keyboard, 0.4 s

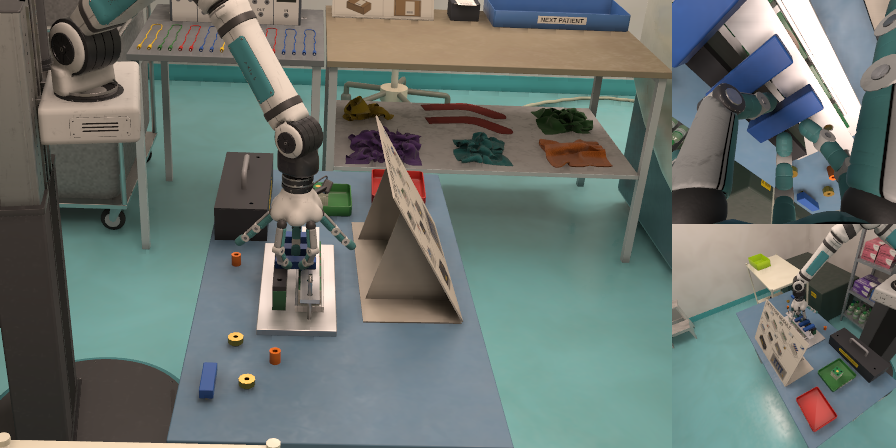R -43 893 1614, 0 100 0, 2 0 -100, 34, tips 0 -26 147, 109 -35 132, 14 20 146, -14 20 146, -111 -36 131. Base. Camera 1802, 2 45 89, 100 -4 0

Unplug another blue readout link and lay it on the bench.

> f6 w1 x2 thumb 0 2 0 ring 1 0 0
